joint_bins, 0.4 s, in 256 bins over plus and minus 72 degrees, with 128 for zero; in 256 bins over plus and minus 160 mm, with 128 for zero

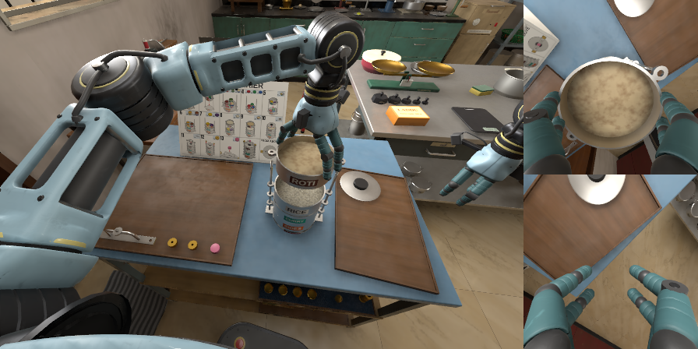R joints 99 52 -99 69 -84 89 -125, 563 -374 174, 0 0 -100, 79 -62 0, 49, tips 19 -32 131, 19 33 131, -19 32 131, -19 -32 131. L joints 104 14 -88 78 -78 98 -60, 489 14 267, 0 0 -100, -57 -82 0, 112, tips 19 70 127, 19 -72 127, -19 -73 127, -19 72 127. Torso joints 663. Base. Head 16 48. Camera 130 20 581, 64 18 -75, 27 -96 0

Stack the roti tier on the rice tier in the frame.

128 128 128 128 128 128 128 111 128 128 128 128 128 128 128 128 128 128 128 128 125 129 126 130 125 124 129 255 128 128 128 128 128 128 128 128 128 128 128 128 128 128 128 128 128 128
